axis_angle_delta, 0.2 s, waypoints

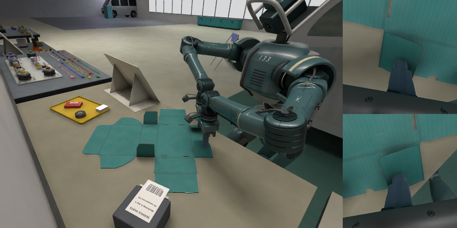R 336 2 42, 0 -4 -100, -13 -99 4, 0. L 359 156 43, 0 5 -100, -13 -99 -5, 0. Base. Camera 610 747 554, -14 -85 -51, -99 15 3

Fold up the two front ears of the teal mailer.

right position: 0.1 0.7 -1.7; rotation: 0.89 -0.46 0.03 0.4
left position: -0.1 -0.7 -1.7; rotation: -0.99 -0.06 -0.15 0.2
base: 0.0 0.0 0.0
